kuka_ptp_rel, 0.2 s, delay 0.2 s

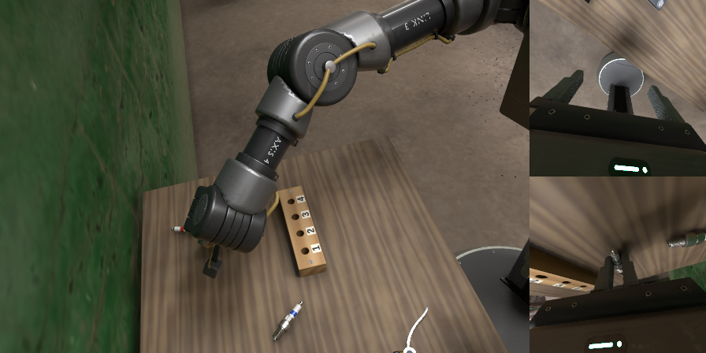R joints 95 4 -147 49 -82 35 -106, 586 -338 23, -30 -40 -86, 79 -61 0, 15. L joints 121 21 -94 134 -74 26 -154, 367 124 220, 0 0 -100, 0 -100 0, 110. Torso joints 650. Base. Camera 716 167 718, -24 -63 -74, -86 50 -14

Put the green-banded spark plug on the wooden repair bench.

R: PTP_REL {A1 -0.51, A2 -0.49, A3 -0.59, A4 -1.19, A5 -0.06, A6 0.65, A7 -0.59}
R: GRIP(42.1)
L: PTP_REL {A1 -0.06, A2 0.04, A3 -0.08, A4 -0.14, A5 -0.04, A6 -0.02, A7 -0.21}
